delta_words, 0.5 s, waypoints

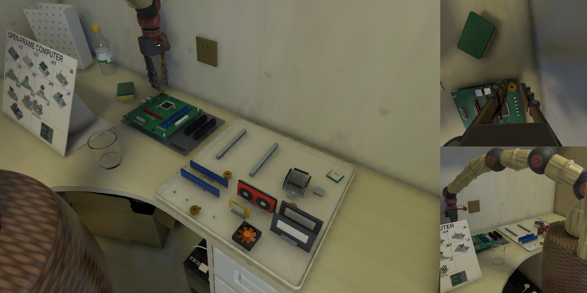R -235 526 936, 0 100 -1, 70 0 71, 31. Base. Camera 1379, 0 68 73, 100 0 0

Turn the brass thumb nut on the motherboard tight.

R right 1 down 6 near 6 cw 37 B500500500
